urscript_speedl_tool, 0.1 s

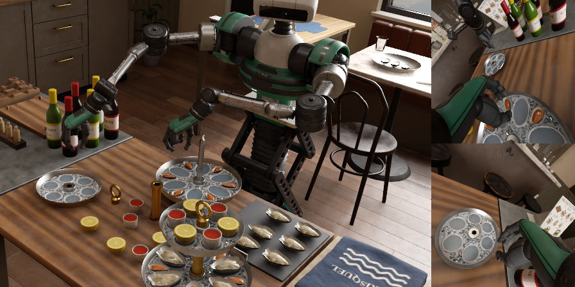R -390 924 1656, 1 100 1, -92 1 -39, 16, tips 15 31 124, 24 62 125, 7 62 125, -10 40 66, -21 39 60. L -41 898 1663, 4 100 -3, 99 -4 11, 32, tips 15 -23 124, 24 -70 125, 6 -70 125, -10 -41 66, -21 -39 59. Base. Camera 1061, 4 46 88, 100 -9 0

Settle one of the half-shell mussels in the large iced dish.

speedl(in_tool([0.000, 0.000, 0.000, 0.00, 0.00, 0.00]), a=5) # right
rq_move(212) # right
set_thumb([0.000, 0.000, 0.000]) # right
set_index([0.000, 0.000, 0.000]) # right
set_middle([0.000, 0.000, 0.000]) # right
set_ring([0.000, 0.000, 0.000]) # right
set_little([0.000, 0.000, 0.000]) # right
speedl(in_tool([-0.226, -0.047, -0.007, 0.11, 0.00, 1.02]), a=5) # left
rq_move(170) # left
set_thumb([0.000, 0.000, 0.000]) # left
set_index([0.000, 0.000, 0.000]) # left
set_middle([0.000, 0.000, 0.000]) # left
set_ring([0.000, 0.000, 0.000]) # left
set_little([0.000, 0.000, 0.000]) # left
set_base([0.000, 0.000, 0.00])
